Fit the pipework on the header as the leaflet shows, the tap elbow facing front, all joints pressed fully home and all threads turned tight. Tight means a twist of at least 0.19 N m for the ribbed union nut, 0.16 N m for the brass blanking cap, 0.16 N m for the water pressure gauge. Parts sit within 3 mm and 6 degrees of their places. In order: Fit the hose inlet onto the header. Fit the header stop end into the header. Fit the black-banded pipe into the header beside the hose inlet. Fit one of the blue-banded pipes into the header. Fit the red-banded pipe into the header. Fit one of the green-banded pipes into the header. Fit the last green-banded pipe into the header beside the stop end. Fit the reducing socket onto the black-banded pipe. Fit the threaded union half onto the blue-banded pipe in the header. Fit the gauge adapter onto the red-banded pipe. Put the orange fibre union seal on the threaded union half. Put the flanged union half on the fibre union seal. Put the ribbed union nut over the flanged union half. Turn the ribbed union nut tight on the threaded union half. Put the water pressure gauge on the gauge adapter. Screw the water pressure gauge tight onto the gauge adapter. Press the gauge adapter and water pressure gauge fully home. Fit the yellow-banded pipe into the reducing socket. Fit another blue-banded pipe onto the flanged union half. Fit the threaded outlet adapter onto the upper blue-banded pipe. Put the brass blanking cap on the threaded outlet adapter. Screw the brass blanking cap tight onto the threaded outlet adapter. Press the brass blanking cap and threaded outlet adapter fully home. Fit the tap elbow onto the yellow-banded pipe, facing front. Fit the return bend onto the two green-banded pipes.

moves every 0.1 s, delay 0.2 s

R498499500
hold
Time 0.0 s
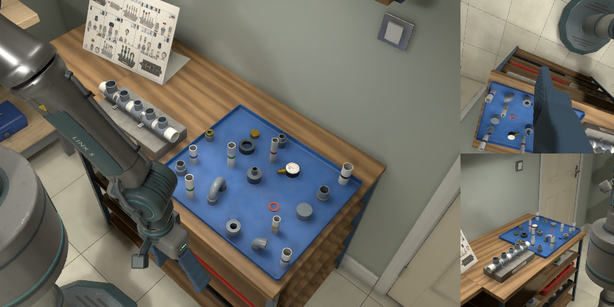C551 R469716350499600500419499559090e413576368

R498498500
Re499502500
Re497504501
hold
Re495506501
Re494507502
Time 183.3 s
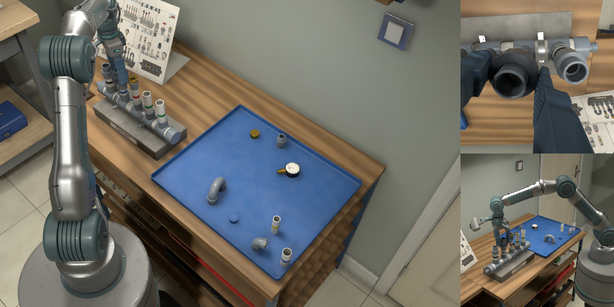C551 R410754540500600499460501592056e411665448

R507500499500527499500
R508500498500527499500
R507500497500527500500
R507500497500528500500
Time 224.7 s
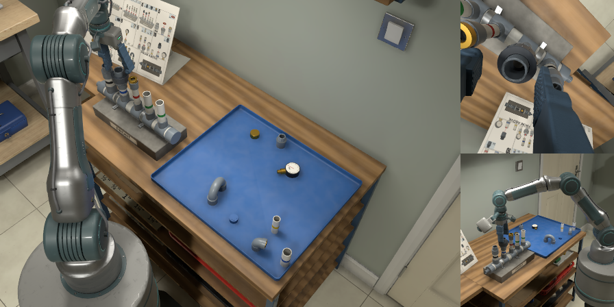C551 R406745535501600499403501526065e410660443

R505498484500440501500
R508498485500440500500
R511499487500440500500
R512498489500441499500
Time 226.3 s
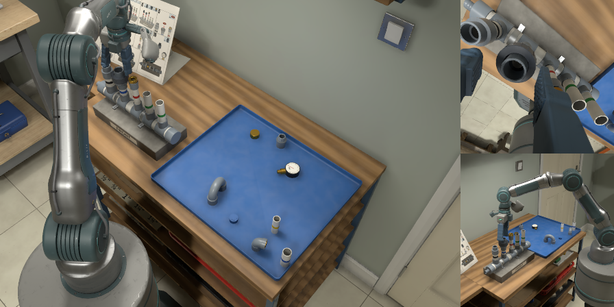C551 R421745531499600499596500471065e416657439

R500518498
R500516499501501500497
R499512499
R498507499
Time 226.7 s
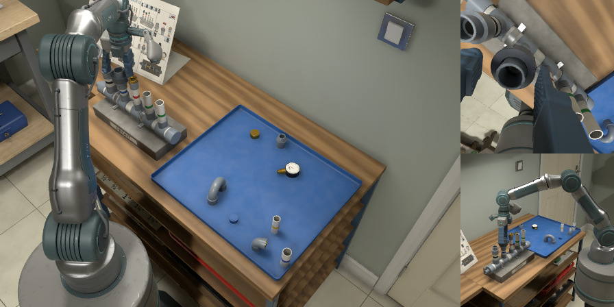C551 R421752531500600499597499475065e416659441

R499503498
hold
hold
hold
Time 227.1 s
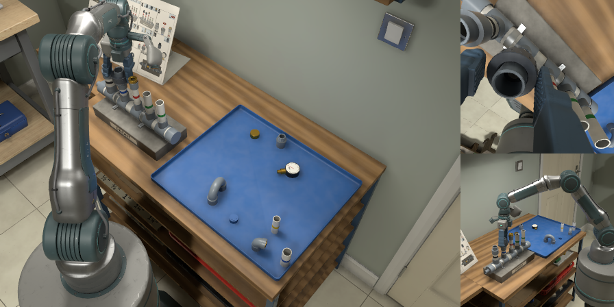C551 R420754531500600499597500475062e415659441

hold
hold
R498498499
R497498499500500500492
R498498499
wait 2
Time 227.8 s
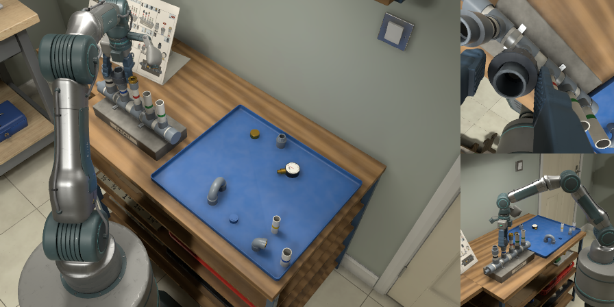C551 R420754531500600499597500475061e415659441

hold
R500498497500505500500
R499498496500511500500
R498498494500519500500
R497498493500525500500
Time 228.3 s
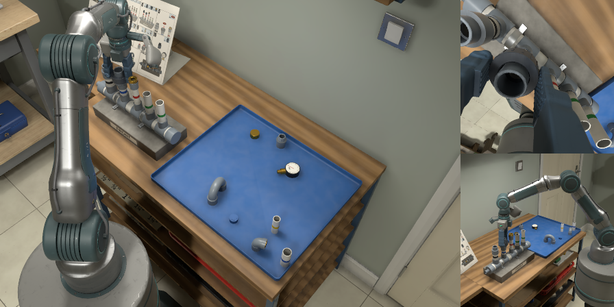C551 R420754531500600499596500471055e415659441

R497498493500528500500
R496499493500528500500
R495499493500527500500
R495499494500527500500
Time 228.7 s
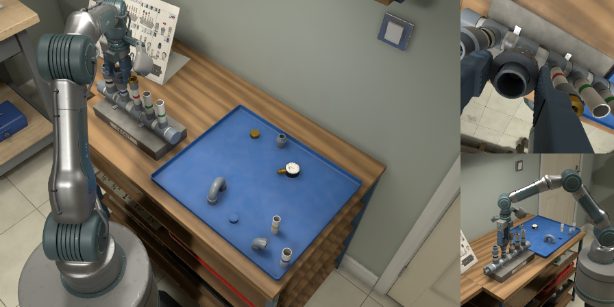C551 R418754529500600499580499440055e415657439

R495499495500528500500
R494499495500528500500
R494499496500528500500
R494499496500527501500
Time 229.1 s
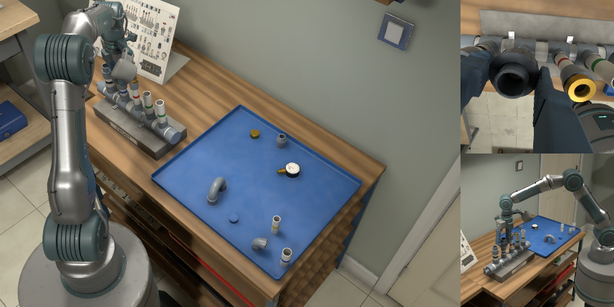C551 R416754527501600500551499414055e414656438

R494499497500527501500
R494499497500528500500
R493499498500528500500
R493499499500528500500
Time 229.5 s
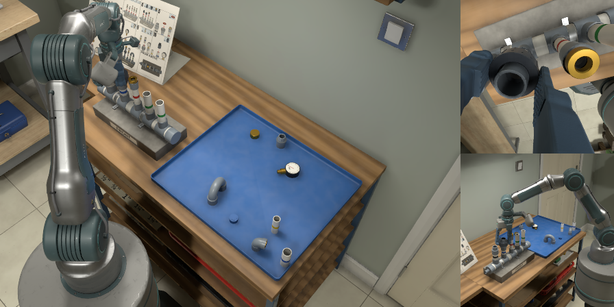C551 R414754526500600500515500401055e413656437

R494499500500527501500
R494499500500527501500
R494499501500528501500
R494499501500528500500
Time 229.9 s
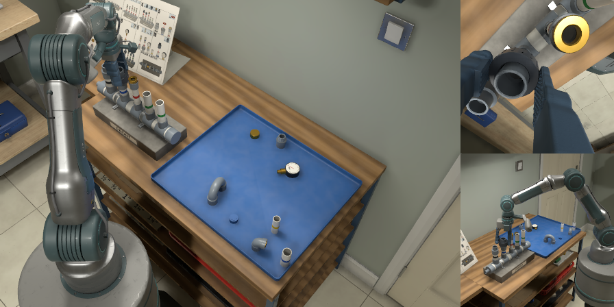C551 R411754527501600500476500403055e412656438

R494499502500528500500
R495499503500527500500
R495499503500528501500
R495499503500528501500
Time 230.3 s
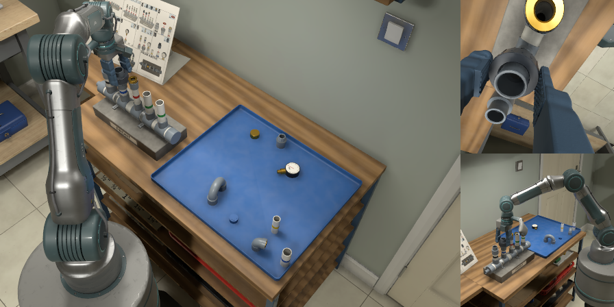C551 R409754528501600499441500420055e411657439

R496499504500528500500
R497499504500527500500
R497499505500527500500
R498499505501527501500
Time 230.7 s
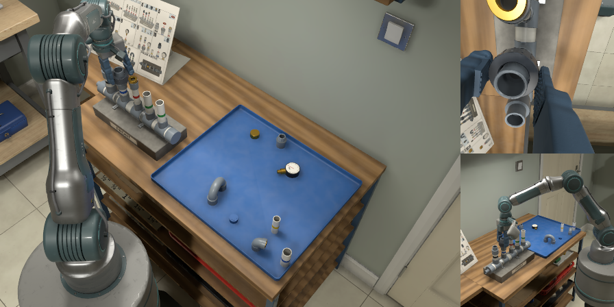C551 R407754530501600499414500448055e410658441

R498499505501528500500
R499499505500528500500
R499499505500528500500
R501499505500528500500
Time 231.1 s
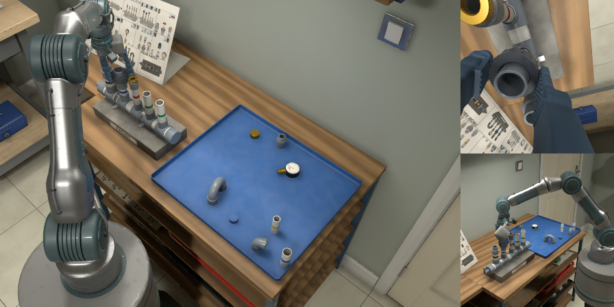C551 R406754532501600499401501485055e409660443

R501499505501527500500
R502499505501527500500
R502499505501528500500
R503499505500528500500
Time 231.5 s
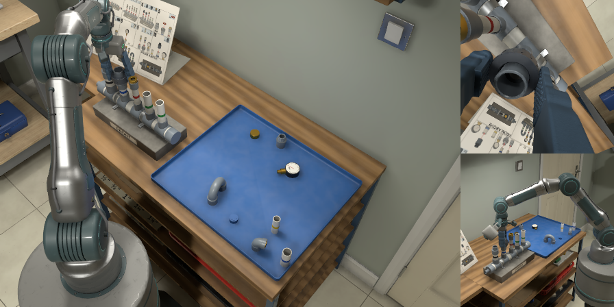C551 R406754535501600499403501523055e410662445

R503499504500527500500
R504499504501527500500
R505499504501528500500
R505499503501528500500
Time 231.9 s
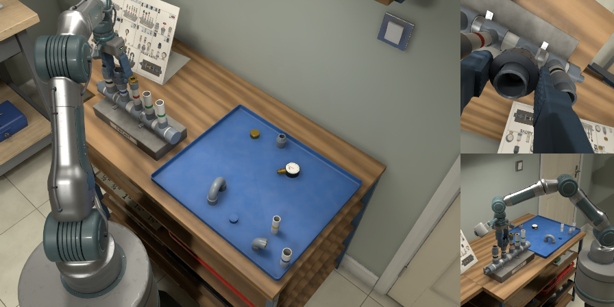C551 R407754537501600498419501558055e410663447

R506500503500528500500
R506500502500527500500
R506500501500527500500
R506498501501528500500
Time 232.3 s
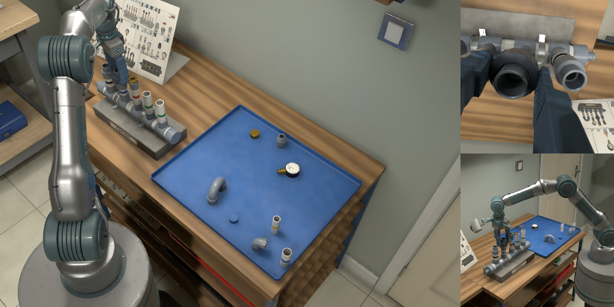C551 R410754539500600499448501585055e411665448

R507498500501528500500
R507498500500528500500
R507498499500527500500
R507499498500527499500
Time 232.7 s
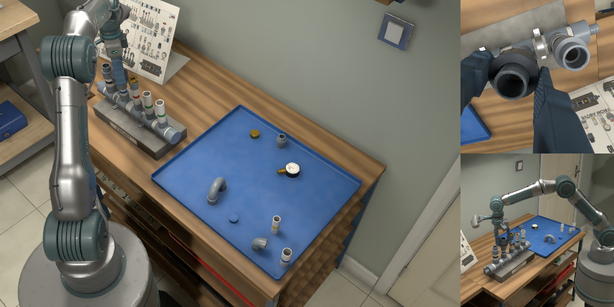C551 R412755540500600499484501599054e412665448

R507499497500527499500
R506499497500528500500
R506498497500528500500
R506498496500528500500
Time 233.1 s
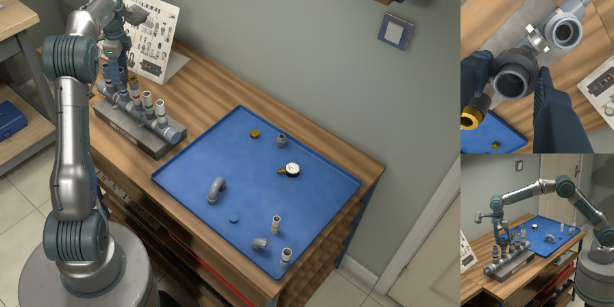C551 R414755540500600499518501598054e413665448

R506498495500527500500
R506499494500527500500
R505499494500528499500
R504499494500528499500
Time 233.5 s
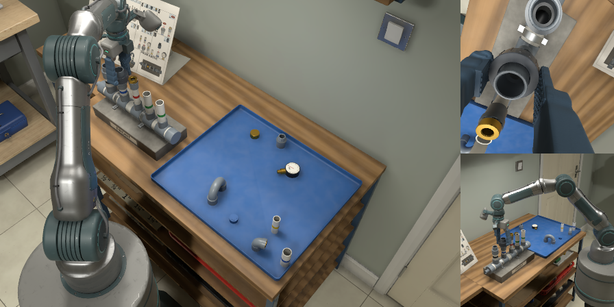C551 R417755539500600499558501582054e415664447

R504499493500528500500
R504499492500527500500
R503498492500527500500
R502498493500527500500
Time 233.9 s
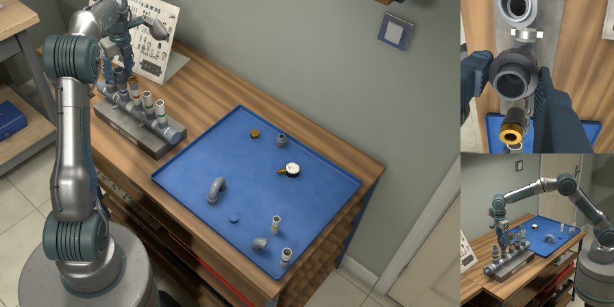C551 R419755537500600500585500553054e415662445

R502499494500522500500
R501499495499516500500
R500499496499509500500
hold
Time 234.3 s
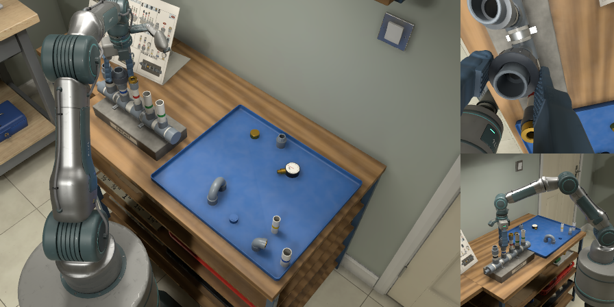C551 R420755534500600500598500522054e415661444

R500498498
hold
hold
R501498499501500500509
R501495500501500500511
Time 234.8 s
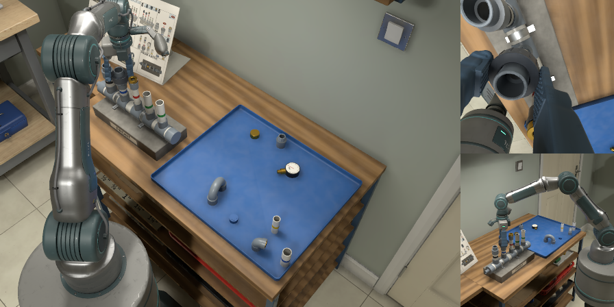C551 R420755534500600499599500516054e415661444

R502484499
R503473499
R502468499
R501472499500498500500
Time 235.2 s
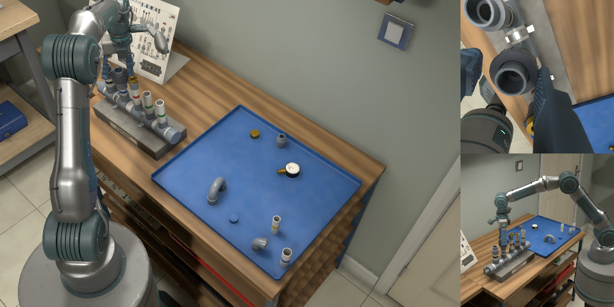C551 R420751534500600500599500516065e415660443

R499483501499492500500
R499492503499483500500
R497499506500473500500
R496499508501463500500
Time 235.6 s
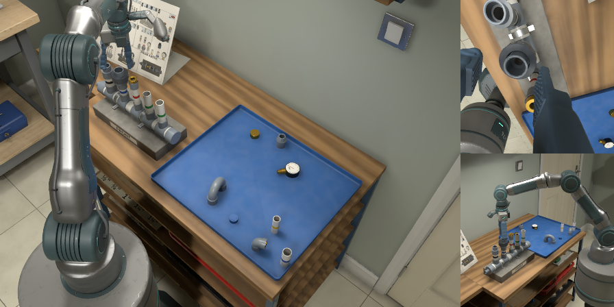C551 R420742535500600499596500527065e416660442

R493499508501453500500
R490498509500445500500
R487499508500441500500
R486499506501440500500
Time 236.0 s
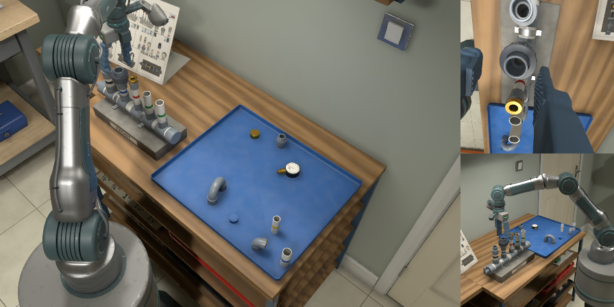C551 R418742539500600499563501578065e414662446

R485498502501440501500
R484498498501440501500
R485499495500441500500
R486499492501441500500
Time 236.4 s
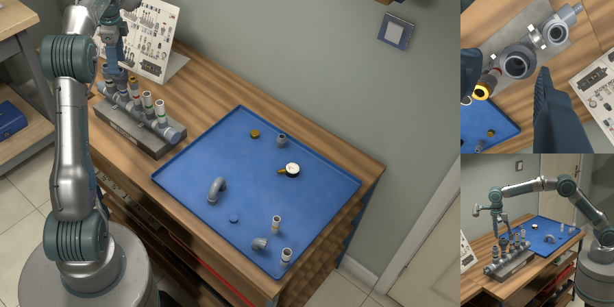C551 R412742541500600499484501599065e412664447

R487498489501440500500
R490497487500440501500
R492498485500440501500
R495499484500441501500
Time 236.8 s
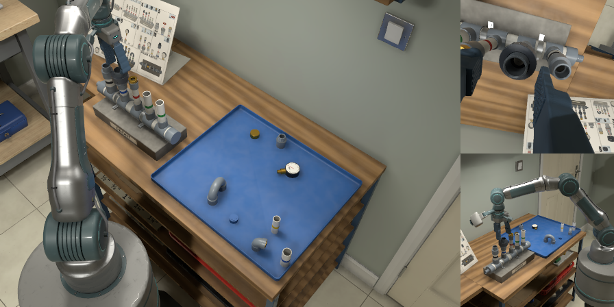C551 R407742537501600500416501554065e410661444

R498498482500441500500
R501498482500441500500
R505498484500440500500
R508498485500440500500
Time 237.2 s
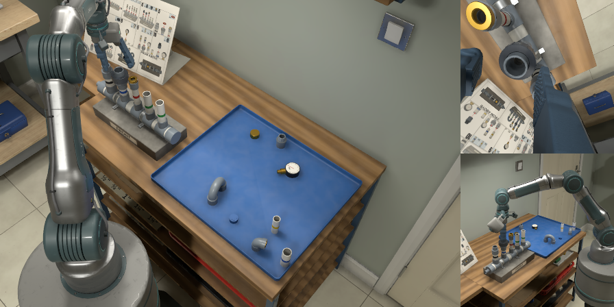C551 R406742531501600500403501475065e409657438

R511498487500440500500
R513499489499440499500
R515499492499441499500
R515499495500441499500
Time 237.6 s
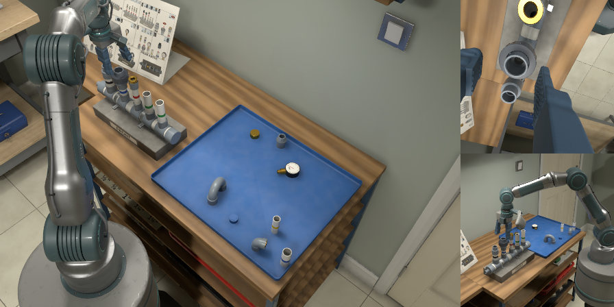C551 R410742526500600500454500411065e411654434

R516498498500440500500
R515498501500440500500
R515499505500440499500
R513499507500442499500
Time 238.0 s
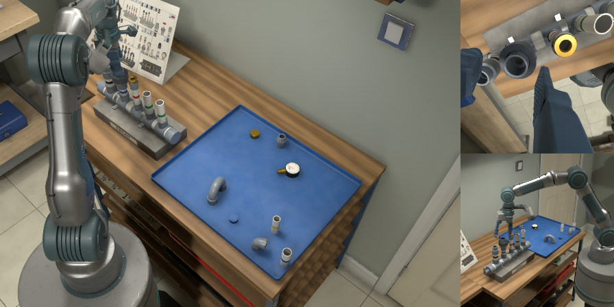C551 R416742526500600500535500406065e414654434

R510499508500448499500
R507499508500456500500
R504498507501466500500
R503500505501476499500
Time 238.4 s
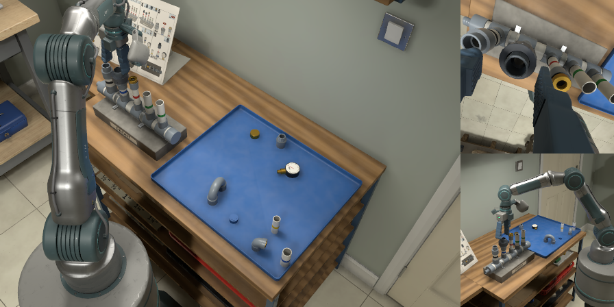C551 R420742530500600499589500454065e415656438

R501508501501487499500
R500519499
R500524498
R500523499500501500497
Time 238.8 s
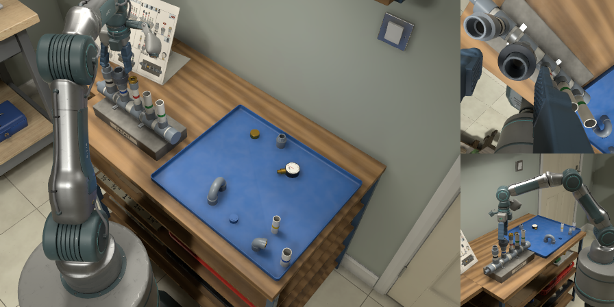C551 R420746531500600499597500476065e415657440

R499517499
R499510499
R499503499
R500500498
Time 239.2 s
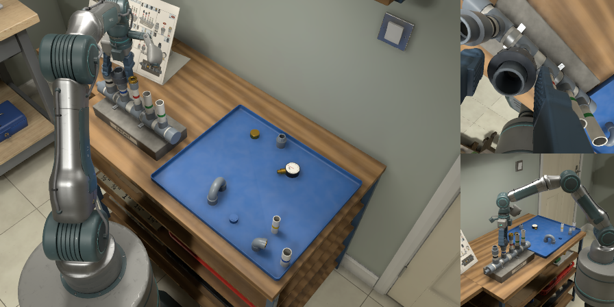C551 R420754531500600499597500475062e415659442

hold
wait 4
R499498499
R498497499501500500492
R498497499
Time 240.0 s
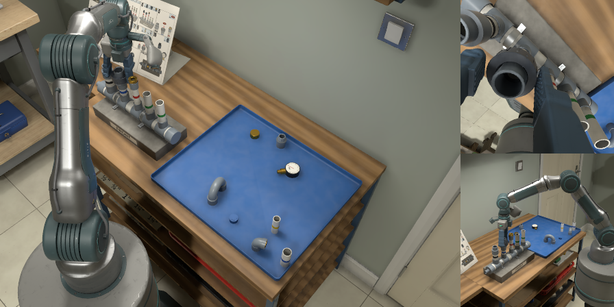C551 R420754531500600499597500475062e415659442

hold
R500498499
R500498499500501500500
R500498497500505500500
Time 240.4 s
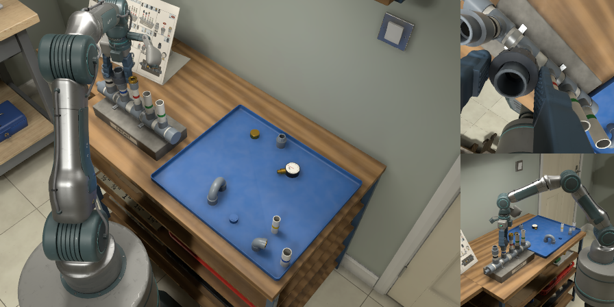C551 R420754531500600500597500475055e415659441

R499498496500511500500
R498498494500519500500
R497498493500525500500
R497498493500527500500
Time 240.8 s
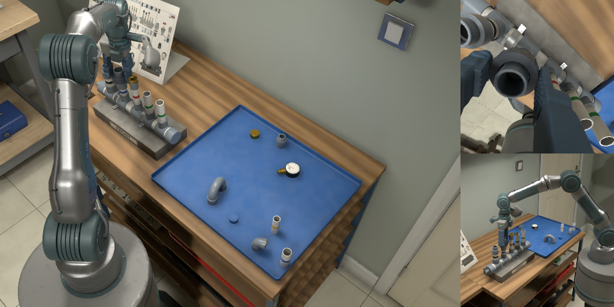C551 R419754531500600500594499465055e415658441

R496499493500528501500
R496499493500528501500
R495498494500528500500
R494498495500527500500
